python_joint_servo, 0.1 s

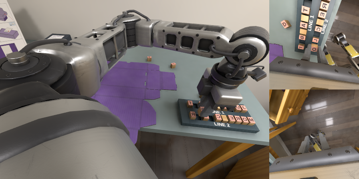R joints 96 97 -83 133 -81 101 -101, 271 -370 113, 0 0 -100, -68 -74 0, 34. L joints 84 38 -81 113 -93 96 31, 394 123 64, 0 0 -100, -68 -74 0, 21. Torso joints 311. Base. Head 54 46. Camera 87 65 386, 41 57 -72, 81 -58 0
right.servo_j([1.682, 1.701, -1.441, 2.317, -1.417, 1.759, -1.767])
right.gripper.move(0.034)
left.servo_j([1.460, 0.671, -1.414, 1.964, -1.616, 1.683, 0.540])
left.gripper.move(0.021)
torso.move(0.311)
base.move(0.000, 0.000, 0.000)
head.move(0.947, 0.799)

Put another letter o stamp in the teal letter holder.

left.servo_j([1.456, 0.672, -1.417, 1.964, -1.621, 1.679, 0.540])
left.gripper.move(0.000)
